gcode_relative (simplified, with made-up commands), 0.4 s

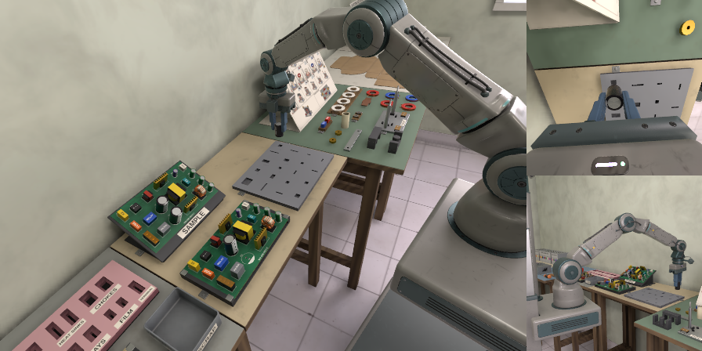R 703 -49 892, 0 0 -100, -97 -24 0, 28. Base. Camera 99 608 1398, 57 -53 -63, -73 -68 -9

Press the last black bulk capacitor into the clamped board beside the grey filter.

G91 G1 X-33.7 Y55.3 Z15.5 A0.1 B0.0 C23.8 S0.2
